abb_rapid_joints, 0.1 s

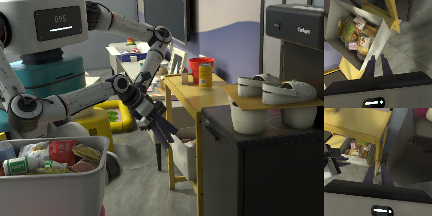R joints 48 13 -76 97 -147 54 27, 468 146 568, 39 59 -71, 81 -58 -5, 22. L joints 59 52 -112 117 -153 82 82, 345 315 433, 27 37 -89, -5 -92 -39, 22. Torso joints 109. Camera 1190 -1007 1071, -52 80 -30, 84 54 -5
T_ROB_R: MoveAbsJ [47.7,13.4,-75.6,96.6,-146.8,53.7,26.8], vmax, fine, tool0;
T_ROB_R: g_MoveTo 21.8;
T_ROB_L: MoveAbsJ [58.6,51.5,-112.4,117.1,-152.8,81.8,81.5], vmax, fine, tool0;
T_ROB_L: g_MoveTo 21.6;
Set_torso [109.4];

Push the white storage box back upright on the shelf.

T_ROB_L: MoveAbsJ [58.4,51.4,-112.0,123.1,-153.0,87.4,84.2], vmax, fine, tool0;
